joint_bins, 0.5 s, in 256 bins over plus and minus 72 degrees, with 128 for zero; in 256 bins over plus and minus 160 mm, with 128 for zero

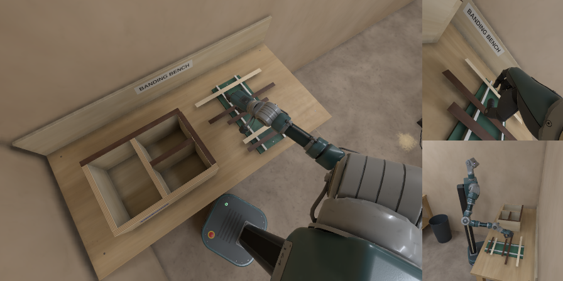R joints -31 26 24 102 17 -26 7, 366 -480 876, 25 -25 -94, 92 -23 31, 17, tips 17 25 106, 17 69 108, 6 44 74, -10 40 66, -22 40 59. Torso joints 867. Base. Camera 275 -32 1645, 12 -30 -95, -88 -48 4

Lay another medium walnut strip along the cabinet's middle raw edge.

127 137 132 119 148 107 137 43 128 128 128 128 128 128 128 128 128 128 128 128 128 128 128 128 128 128 128
